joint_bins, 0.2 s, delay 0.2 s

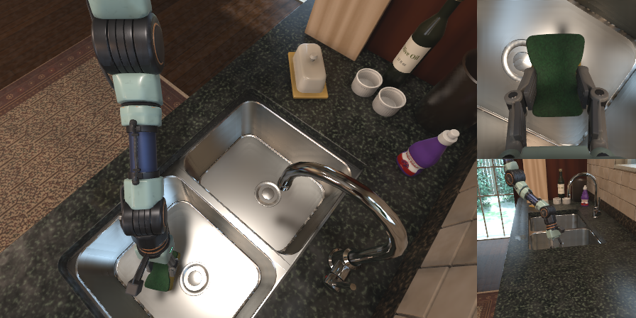R joints 46 16 46 -6 -42 16, 311 -344 123, 19 -30 -94, -85 -53 0, 46. Torso joints 501. Base. Camera 468 -247 836, -28 33 -90, 74 67 2

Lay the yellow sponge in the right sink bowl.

128 128 128 128 128 128 119 128 128 128 128
